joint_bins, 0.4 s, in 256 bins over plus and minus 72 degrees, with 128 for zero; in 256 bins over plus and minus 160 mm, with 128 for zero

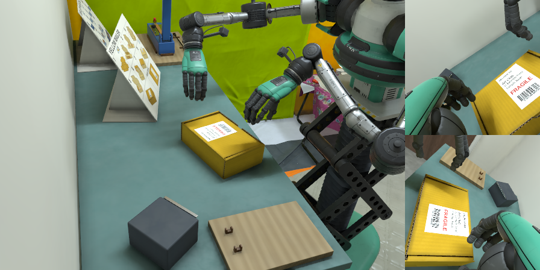R joints 76 37 -66 75 100 -73 -50, 560 -110 159, 0 1 -100, 15 99 1, 36, tips 15 21 124, 21 72 126, 4 72 125, -13 73 122, -27 75 109. L joints 47 32 -61 132 7 -107 74, 428 63 157, 20 2 -98, -96 -18 -20, 63, tips 14 -8 124, 21 -86 125, 4 -86 125, -13 -87 122, -28 -89 109. Torso joints 284. Base. Camera 866 864 689, -26 -79 -56, -96 29 4

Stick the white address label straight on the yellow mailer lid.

131 132 130 121 132 122 121 97 128 128 128 128 128 128 128 128 128 128 128 128 128 128 128 122 149 139 142 134 139 124 168 128 128 128 128 128 128 128 128 128 128 128 128 128 128 128 128 128 128 128
